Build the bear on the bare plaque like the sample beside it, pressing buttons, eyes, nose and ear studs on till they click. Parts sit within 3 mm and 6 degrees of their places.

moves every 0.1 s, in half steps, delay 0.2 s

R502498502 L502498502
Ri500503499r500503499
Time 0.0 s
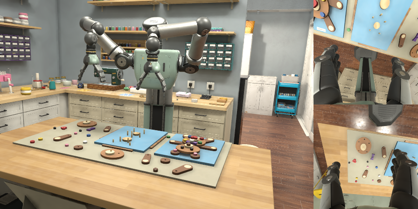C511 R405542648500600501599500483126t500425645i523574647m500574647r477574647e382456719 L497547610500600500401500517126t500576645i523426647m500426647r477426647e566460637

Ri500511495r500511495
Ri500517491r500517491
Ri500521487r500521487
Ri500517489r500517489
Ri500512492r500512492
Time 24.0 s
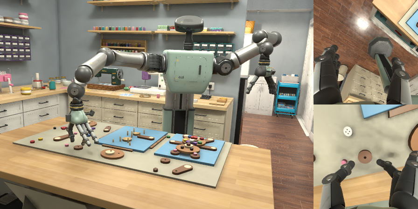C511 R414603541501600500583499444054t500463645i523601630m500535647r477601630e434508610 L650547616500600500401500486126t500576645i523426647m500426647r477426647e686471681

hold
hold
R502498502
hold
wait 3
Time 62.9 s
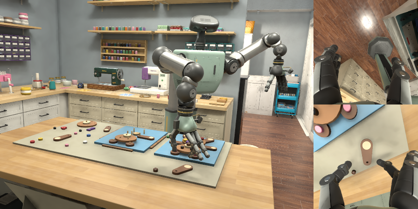C511 R531596493500600501567501426059t500457645i523598633m500534647r477602629e511506562 L686547651500600500412500453126t500576645i523426647m500426647r477426647e697470724

R498530502t500505499i500503497m500489498r500498502
R498516502t500501500i500504496m500499500r500501500
Rt500505500
Ri500502498
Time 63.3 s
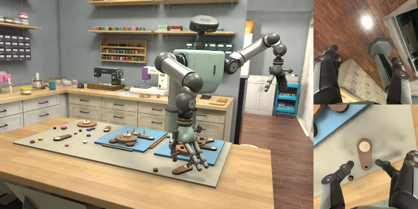C511 R530603492500600500567500426048t500462645i523598633m500528646r477602630e512511562 L686546651500600500412500453126t500576645i523426647m500426647r477426647e697470724

hold
R499498504
R499504504i500503498m500501500
R498512502
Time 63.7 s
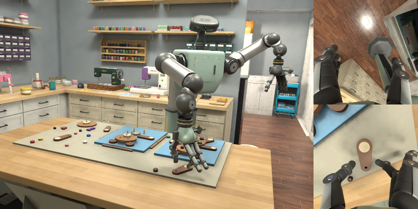C511 R531603492500600500567500426049t500465645i523597634m500531646r477602630e512511562 L686546651500600500412500453126t500576645i523426647m500426647r477426647e697470724

R498516502i500504497
R498518502i500505496
R499518504
R499514504
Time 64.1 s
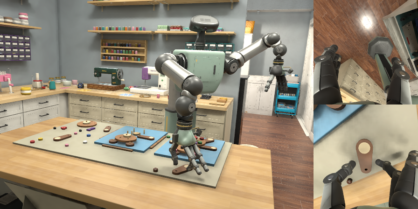C511 R530606492500600500567500426049t500466645i523600632m500532646r477601630e512512562 L686546651500600500412500453126t500576645i523426647m500426647r477426647e697470724

R499508504
R501504504
R500506502
hold
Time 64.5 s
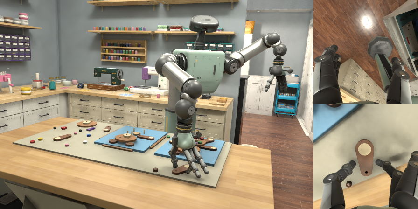C511 R530609492500600500567500426049t500466645i523603629m500532646r477601630e513514561 L686546651500600500412500453126t500576645i523426647m500426647r477426647e697470724

hold
R500496502
R499486504t500501500
R498476502
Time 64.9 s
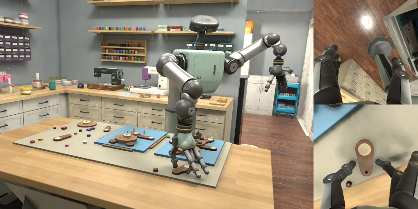C511 R530609492499600500567501426049t500466645i523603629m500532646r477601630e514514561 L686547651500600500412500453126t500576645i523426647m500426647r477426647e697470724

R498476502
R501484504500500498500
hold
hold
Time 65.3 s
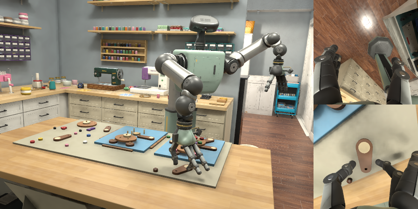C511 R530605492500600500567500426048t500466645i523603629m500532646r477601630e512512562 L686546651500600500412500453126t500576645i523426647m500426647r477426647e697470724

hold
hold
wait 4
R497504505500502500500
R495512505
